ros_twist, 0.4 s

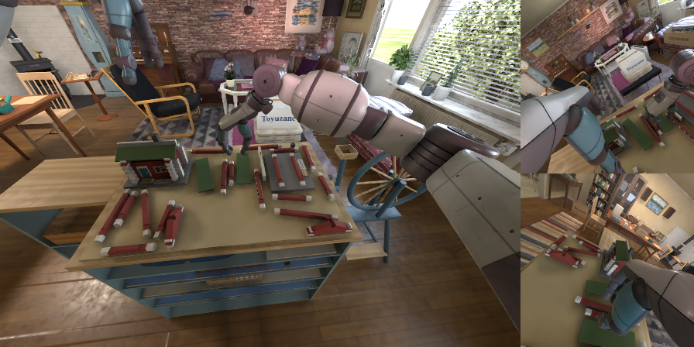R 749 21 1050, -1 -1 -100, 21 98 -1, 29, tips 22 33 153, 30 82 154, 6 83 154. L 671 192 1330, 0 0 -100, -100 0 0, 119, tips 22 14 152, 30 -130 154, 6 -130 154. Base. Head -6 42. Camera 214 -9 1414, 74 -8 -67, -11 -99 0

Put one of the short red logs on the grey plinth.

right_twist: {linear: {x: 0.048, y: 0.119, z: -0.177}, angular: {x: 0.00, y: 0.00, z: 0.40}}
right_gripper: {position: 0.031}
right_thumb: {thumb_x: 0.000, thumb_y: 0.001, thumb_z: 0.002}
right_index: {index_x: 0.000, index_y: 0.001, index_z: 0.001}
right_middle: {middle_x: 0.000, middle_y: 0.002, middle_z: -0.001}
left_twist: {linear: {x: 0.000, y: 0.000, z: 0.000}, angular: {x: 0.00, y: 0.00, z: 0.00}}
left_gripper: {position: 0.119}
left_thumb: {thumb_x: 0.000, thumb_y: 0.000, thumb_z: 0.000}
left_index: {index_x: 0.000, index_y: 0.000, index_z: 0.000}
left_middle: {middle_x: 0.000, middle_y: 0.000, middle_z: 0.000}
cmd_vel: {linear: {x: 0.000, y: 0.000}, angular: {z: 0.000}}
head: {pan: 0.00, tilt: 0.00}
